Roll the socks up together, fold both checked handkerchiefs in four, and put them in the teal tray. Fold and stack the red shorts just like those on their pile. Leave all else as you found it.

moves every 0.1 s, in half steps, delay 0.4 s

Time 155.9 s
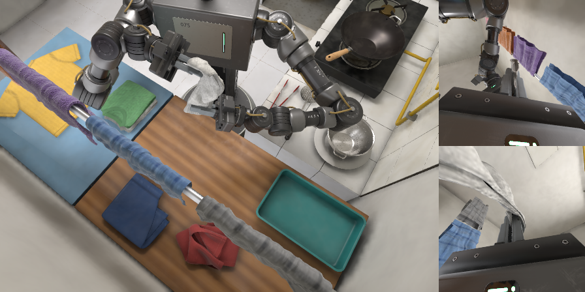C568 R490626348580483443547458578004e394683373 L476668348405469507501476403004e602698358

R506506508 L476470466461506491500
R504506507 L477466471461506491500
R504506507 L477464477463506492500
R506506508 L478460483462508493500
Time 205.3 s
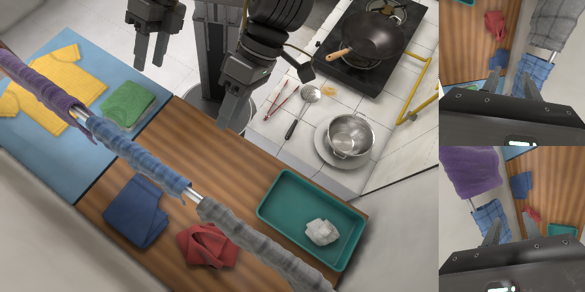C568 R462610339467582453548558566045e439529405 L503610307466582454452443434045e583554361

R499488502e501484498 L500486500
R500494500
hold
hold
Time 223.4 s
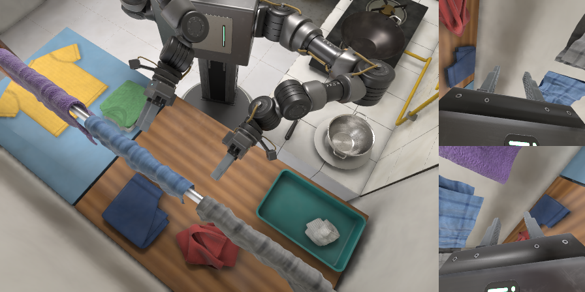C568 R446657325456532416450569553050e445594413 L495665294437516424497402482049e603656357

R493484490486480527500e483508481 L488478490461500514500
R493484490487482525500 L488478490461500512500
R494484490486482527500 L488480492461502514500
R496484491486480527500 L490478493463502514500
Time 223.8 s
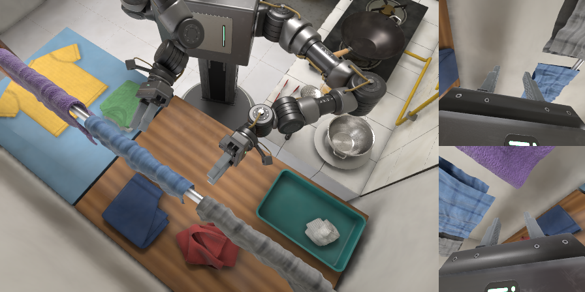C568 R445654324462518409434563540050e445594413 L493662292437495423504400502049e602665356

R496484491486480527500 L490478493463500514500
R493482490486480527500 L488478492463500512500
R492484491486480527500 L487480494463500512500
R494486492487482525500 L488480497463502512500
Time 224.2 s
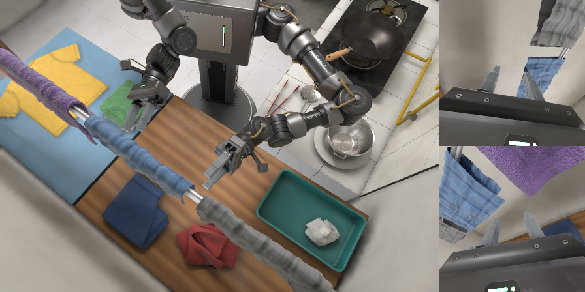C568 R443650321474502404417551524050e442596410 L490657290438468428514406530049e596679352

R495486495490484522500 L490482497466502511500
R497488495491486518500 L492486498473500509500e462520489
R497490497492490514500e465502490 L492490498481500507500e469510491
R499494498495494509500e464506488 L496494501488500505500
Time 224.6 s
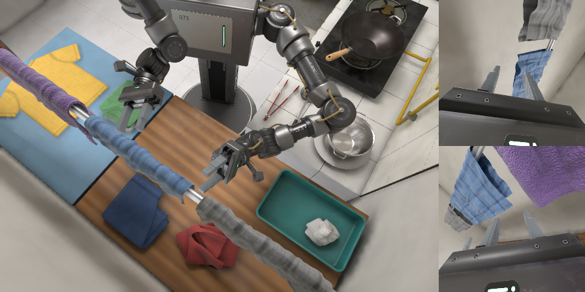C568 R442647319488490401407536508050e439597407 L488653288441447439522417551049e587687349

L498496499
R500498500499498502500e479502494 L500498500498500501500
Re488502497
hold
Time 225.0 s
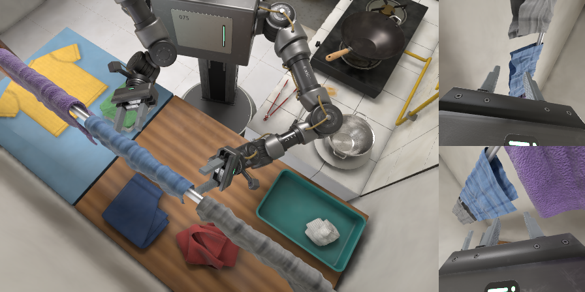C568 R442645318498483401403525498050e432597405 L487651288445434449526428564049e581690347

hold
R499500498 L498498499
R500498494 L499496498
R498498487e468502497 L494490492
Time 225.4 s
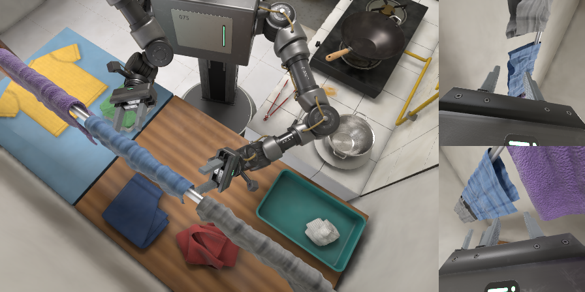C568 R442645318499483402403523497050e430597404 L487650288445433450527430566049e580690347

R495496480501500498500e445504495 L491484487
R494494471e425508493 L487476482
R493490467e421510494 L485470479
R497488466e429512494 L485468479
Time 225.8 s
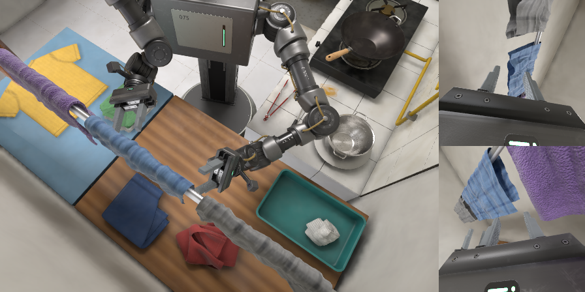C568 R442645318499483402403523497050e428597404 L487650287445433450527430566049e580690347

R502488470e445514495 L490468483
R511490476e469512493 L493470488
R516492482e484512491 L496472493
R517494484e491512489 L499474498
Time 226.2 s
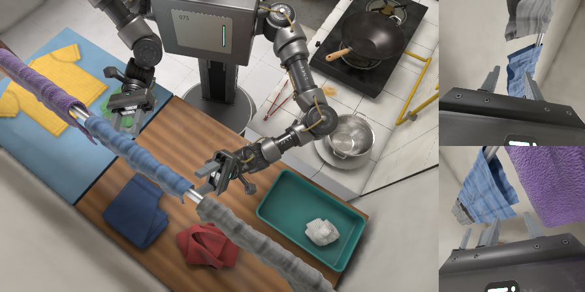C568 R441643312499483402403524497050e413599403 L484645283445433450527429566049e577687345

R514494487e491512489 L498480499
R508498494e488512490 L498488499502500499500
R505498497e488510492 L498492499
Re491508495
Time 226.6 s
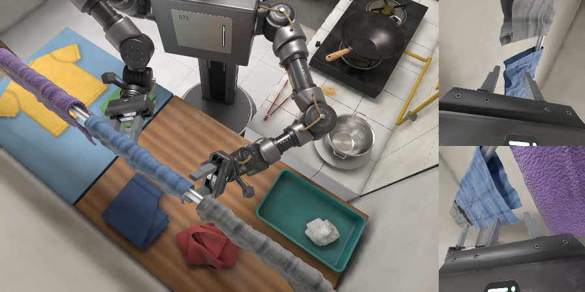C568 R443641307499483401403524497050e408601401 L483639281445433450527430566049e575684344

hold
hold
hold
hold
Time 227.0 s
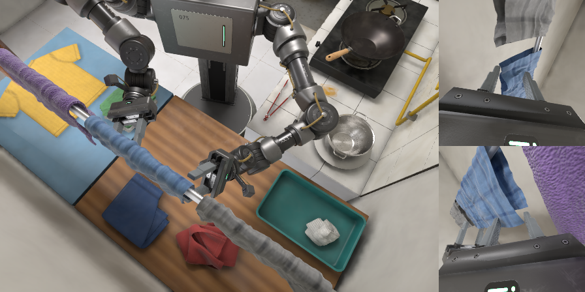C568 R444641305499483401403524497050e406603400 L482637281445434450527429565049e576682344

hold
R500500500500500500460 L500500500498500499460
R500500500500500500460 L500500500500500500460
R500500500500500500460 L500500500500500500460
R499500502500500500460
R499500502500500500490
R500500500500500500492 L500500500500500500460
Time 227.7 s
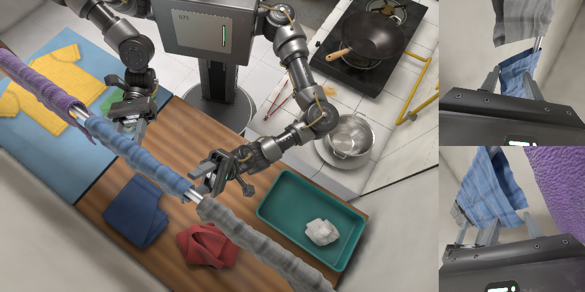C568 R444641305499483401403524497050e406603400 L482637281445433450527429565049e576682344

R500500500500500500495 L500500500500500500470
R500500500500500500490
R500500500500500500494
R500498500500500500494
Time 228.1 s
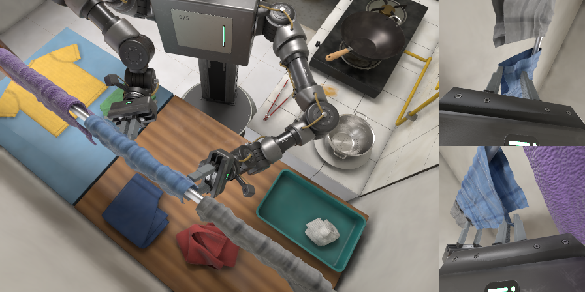C568 R444641305499483401403524497010e406603400 L482637281445433450527429565030e576682344

R500500500500500500495
hold
hold
hold
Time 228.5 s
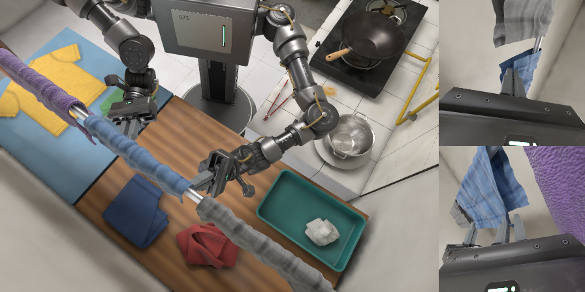C568 R444641305499483401403524497011e406603400 L482637281445433450527429565002e576682344

hold
hold
hold
hold
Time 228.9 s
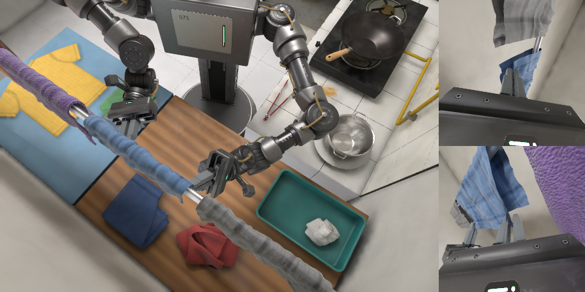C568 R444641305499483401403524497007e406603400 L482637281445433450527429565002e576682344

R499498502 L501500502
R501498504e487508496 L501498502
R504494507501500498500e479514492 L505496505502500499500
R506492510503500497500e479514492 L507492510505500495500
R510486517503500497500 L510488517508500494500
R516484525505500495500 L516484523510500493500
R520480531506500493500 L518482526513500491500
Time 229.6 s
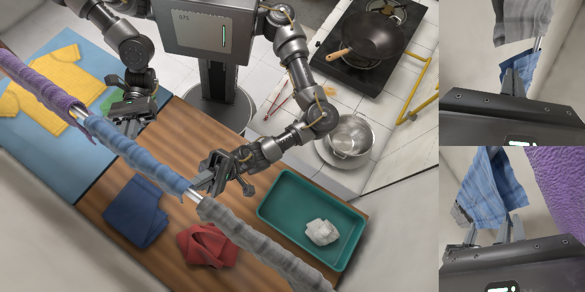C568 R444641306499483401403524497007e404605399 L483637281445433450527429565002e576682344

R522478531506500493500 L521480529515500490500
R521480529505500495500e533470524 L519482528515500490500
R520482526505500495500e534468528 L518482526513500489500
R514486523505500495500 L513486520510500493500
